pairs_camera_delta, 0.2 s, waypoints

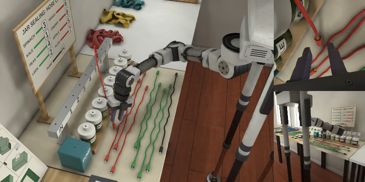R -97 130 1370, -21 83 52, 82 -14 56, 29. Base. Camera 1896, 0 -73 -69

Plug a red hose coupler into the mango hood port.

position x=-2 y=+7 z=+4 rotation rx=-1.0 ry=+1.0 rz=+0.7 | base forward=+0 left=+0 turn_left=+0.0
